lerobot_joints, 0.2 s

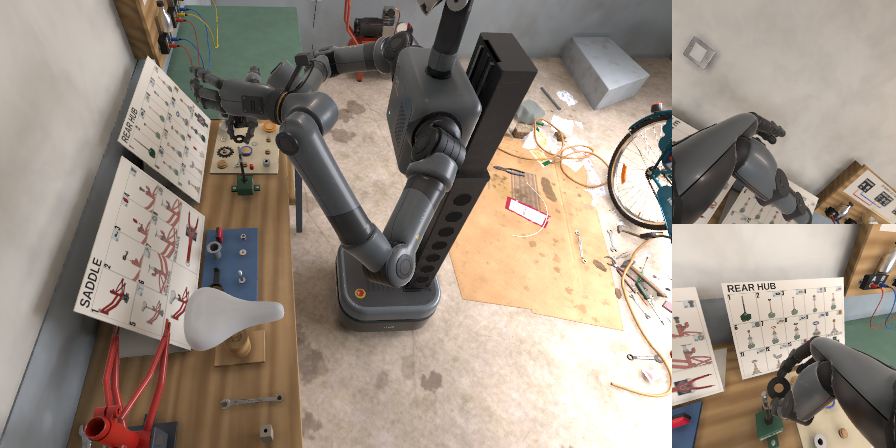R joints 49 44 -50 123 29 -90 117, 579 -30 998, 22 49 -85, 84 -54 -10, 16, tips 16 24 124, 26 69 125, 6 45 65, -13 42 57. L joints 32 59 14 115 -105 57 -95, 548 168 1321, 39 -91 -16, -92 -38 -8, 96, tips 17 13 122, 29 -106 123, 6 -107 125, -18 -107 121. Torso joints 617. Base. Camera 404 876 1754, -9 -60 -79, -100 6 7
{"right_j1.pos": 48.6, "right_j2.pos": 44.2, "right_j3.pos": -49.9, "right_j4.pos": 123.2, "right_j5.pos": 29.4, "right_j6.pos": -89.8, "right_j7.pos": 117.1, "right_grip.pos": 17, "right_thumb_x.pos": 16.4, "right_thumb_y.pos": 24.0, "right_thumb_z.pos": 123.7, "right_index_x.pos": 25.5, "right_index_y.pos": 68.9, "right_index_z.pos": 124.6, "right_middle_x.pos": 5.6, "right_middle_y.pos": 44.8, "right_middle_z.pos": 64.6, "right_ring_x.pos": -13.5, "right_ring_y.pos": 41.9, "right_ring_z.pos": 57.0, "left_j1.pos": 31.9, "left_j2.pos": 58.9, "left_j3.pos": 14.4, "left_j4.pos": 114.6, "left_j5.pos": -104.8, "left_j6.pos": 56.5, "left_j7.pos": -95.2, "left_grip.pos": 100, "left_thumb_x.pos": 16.8, "left_thumb_y.pos": 12.6, "left_thumb_z.pos": 122.0, "left_index_x.pos": 29.1, "left_index_y.pos": -106.0, "left_index_z.pos": 123.5, "left_middle_x.pos": 5.6, "left_middle_y.pos": -106.9, "left_middle_z.pos": 124.6, "left_ring_x.pos": -18.0, "left_ring_y.pos": -107.0, "left_ring_z.pos": 121.0, "t1.pos": 617.4, "forward.pos": 0.0, "left.pos": 0.0, "turn_left.pos": 0.0}

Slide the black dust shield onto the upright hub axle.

{"right_j1.pos": 49.5, "right_j2.pos": 41.8, "right_j3.pos": -51.8, "right_j4.pos": 121.5, "right_j5.pos": 27.4, "right_j6.pos": -89.8, "right_j7.pos": 118.1, "right_grip.pos": 1, "right_thumb_x.pos": 17.4, "right_thumb_y.pos": 32.3, "right_thumb_z.pos": 121.8, "right_index_x.pos": 24.5, "right_index_y.pos": 61.7, "right_index_z.pos": 122.9, "right_middle_x.pos": 5.6, "right_middle_y.pos": 44.8, "right_middle_z.pos": 64.5, "right_ring_x.pos": -13.3, "right_ring_y.pos": 42.0, "right_ring_z.pos": 56.9, "left_j1.pos": 32.0, "left_j2.pos": 58.9, "left_j3.pos": 14.4, "left_j4.pos": 114.7, "left_j5.pos": -104.9, "left_j6.pos": 56.5, "left_j7.pos": -95.2, "left_grip.pos": 100, "left_thumb_x.pos": 16.8, "left_thumb_y.pos": 12.6, "left_thumb_z.pos": 122.0, "left_index_x.pos": 29.1, "left_index_y.pos": -105.9, "left_index_z.pos": 123.5, "left_middle_x.pos": 5.6, "left_middle_y.pos": -106.9, "left_middle_z.pos": 124.6, "left_ring_x.pos": -18.0, "left_ring_y.pos": -107.0, "left_ring_z.pos": 121.0, "t1.pos": 617.4, "forward.pos": 0.0, "left.pos": 0.0, "turn_left.pos": 0.0}
